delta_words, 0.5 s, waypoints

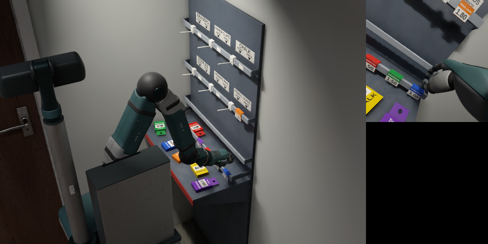R 128 1197 1402, 22 94 26, 88 -31 37, 0, tips 21 57 115, 21 93 126, 6 43 74. Base. Camera 1287, -2 57 82, 100 3 0

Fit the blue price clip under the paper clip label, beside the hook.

R down 17 near 2 tipaway 0t500498500i500498500m500500500 B500500500
